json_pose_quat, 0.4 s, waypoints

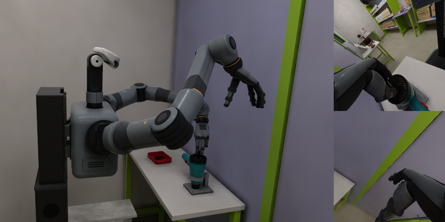R 539 -276 524, 0 0 -100, 100 0 0, 96, tips 17 -13 122, 29 106 123, 6 107 125, -18 107 121. L 559 89 211, 1 1 -100, 28 96 1, 23, tips 18 -26 124, 25 -66 125, 6 -67 125, -14 -43 56. Base. Camera -49 -1192 717, 31 92 -22, 95 -31 6
{"right": {"position": [0.539, -0.276, 0.524], "rotation": [0.000, 0.707, 0.707, 0.001], "gripper": 0.096, "thumb": [0.017, -0.013, 0.122], "index": [0.029, 0.106, 0.123], "middle": [0.006, 0.107, 0.125], "ring": [-0.018, 0.107, 0.121]}, "left": {"position": [0.559, 0.089, 0.211], "rotation": [0.004, 0.139, 0.990, 0.003], "gripper": 0.023, "thumb": [0.018, -0.026, 0.124], "index": [0.025, -0.066, 0.125], "middle": [0.006, -0.067, 0.125], "ring": [-0.014, -0.043, 0.056]}, "base": [0.000, 0.000, 0.000]}

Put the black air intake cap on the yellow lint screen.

{"right": {"position": [0.540, -0.276, 0.524], "rotation": [0.000, 0.707, 0.707, 0.000]}, "left": {"position": [0.560, 0.091, 0.207], "rotation": [0.001, 0.472, 0.881, 0.001], "gripper": 0.018, "thumb": [0.017, -0.031, 0.123], "index": [0.025, -0.062, 0.124], "middle": [0.006, -0.065, 0.125], "ring": [-0.014, -0.040, 0.066]}}
